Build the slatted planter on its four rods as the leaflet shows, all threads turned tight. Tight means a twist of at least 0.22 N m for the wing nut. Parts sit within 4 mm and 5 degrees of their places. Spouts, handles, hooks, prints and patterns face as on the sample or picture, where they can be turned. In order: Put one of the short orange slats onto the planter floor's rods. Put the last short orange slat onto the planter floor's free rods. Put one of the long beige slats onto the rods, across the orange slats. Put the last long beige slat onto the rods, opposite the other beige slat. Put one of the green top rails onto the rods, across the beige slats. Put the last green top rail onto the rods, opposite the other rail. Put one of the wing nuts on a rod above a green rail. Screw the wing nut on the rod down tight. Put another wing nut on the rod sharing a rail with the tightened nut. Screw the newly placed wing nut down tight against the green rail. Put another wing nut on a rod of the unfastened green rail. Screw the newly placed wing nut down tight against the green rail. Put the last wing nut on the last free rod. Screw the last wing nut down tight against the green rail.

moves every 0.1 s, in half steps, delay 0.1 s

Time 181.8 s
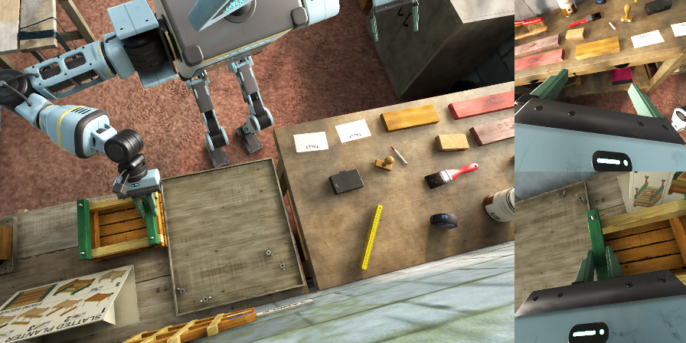C570 R434710294515573433402500478021e357665364 L625691441525558422408538499110e569716514

R496500500
R492500498e498510511
R483500496
R474498493
R470498493
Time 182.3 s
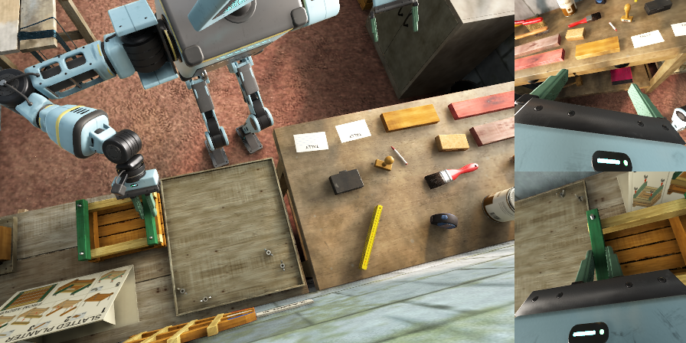C570 R433710293515573433402500478021e356667366 L625691441525558422408538499110e569716514

R472498494
R478498495
R486498497
R493500497
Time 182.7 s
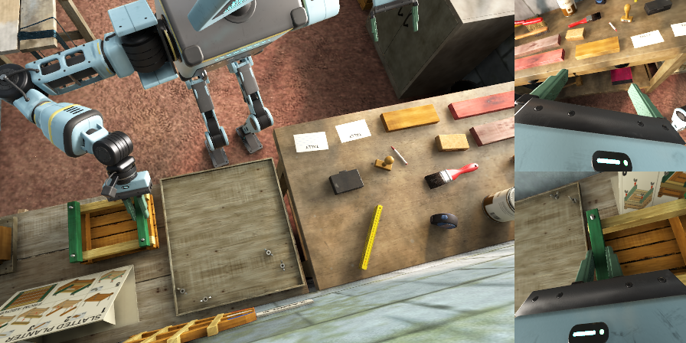C570 R427710292515573434402500478021e354668371 L625691441525558422408538499110e569716514

R496500498
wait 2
R500500500
R503500501500500500514
R506500501
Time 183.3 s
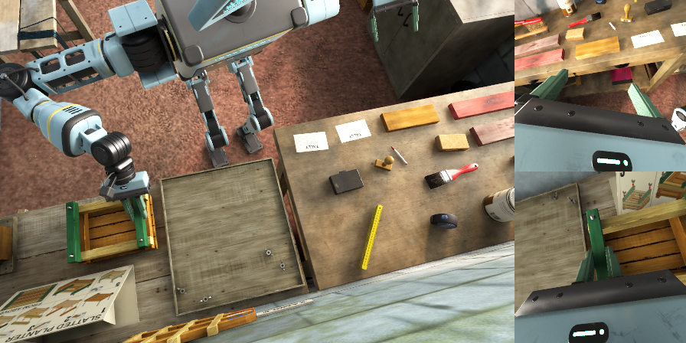C570 R427710292515573433402500478021e354668371 L625691441525558422408538499110e569716514

hold
hold
R500500500
R500494500
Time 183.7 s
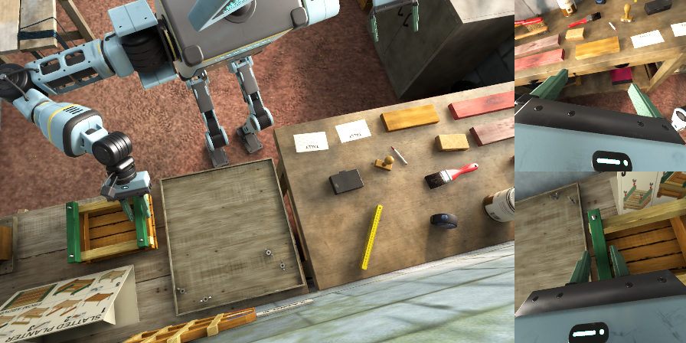C570 R427710292515573433402500478035e354668371 L625691441525558422408538499110e569716514

R500484500
R502470499
R506460498500500500492
R523460495506496501500
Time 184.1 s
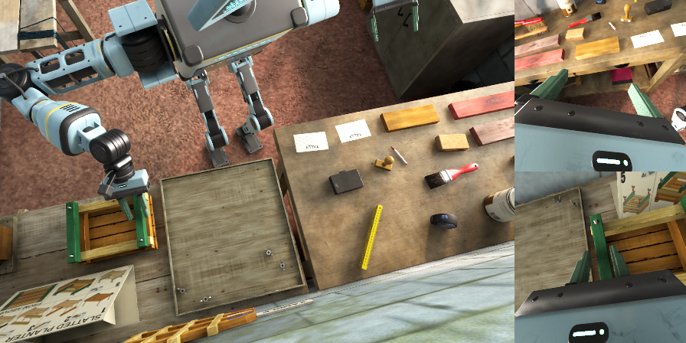C570 R428706292515573433402500478035e354668370 L625691441525558422408538499110e569716514

R541466490508492502500
R564482485512488504500
R582500484518484505500
R596514480520480506500
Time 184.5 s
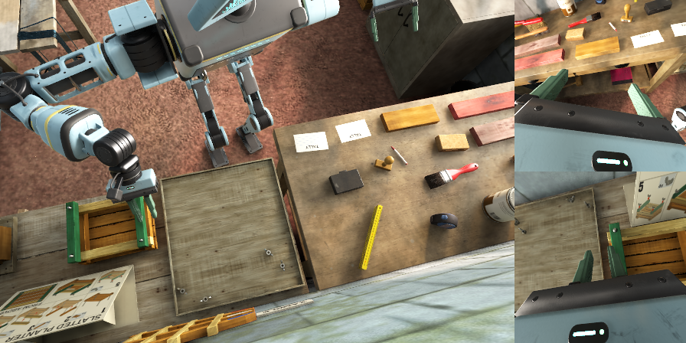C570 R439700290518578440404500471027e359664360 L625691441525558422408538499110e569716514

R601522476521476508500e574454404 Le500498500
R601526476523476509500
R601526476524476511500
R599532477525474513500
